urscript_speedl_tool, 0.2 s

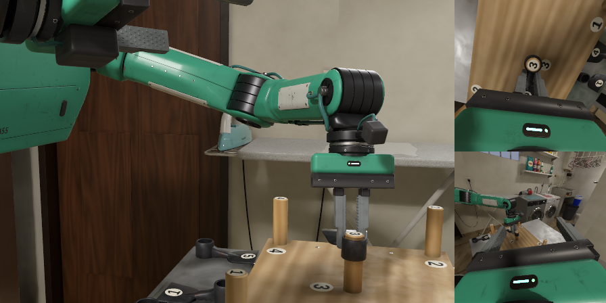R -30 -39 464, 79 7 61, 60 -28 -74, 110. L 175 243 742, -2 97 -23, -100 0 8, 16. Camera 341, 0 16 99, 100 0 0

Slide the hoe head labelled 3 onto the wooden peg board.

speedl(in_tool([0.000, 0.000, 0.000, 0.00, 0.00, 0.00]), a=5) # right
rq_move(0) # right
speedl(in_tool([-0.022, 0.000, 0.083, 0.00, 0.00, 0.00]), a=5) # left
rq_move(254) # left
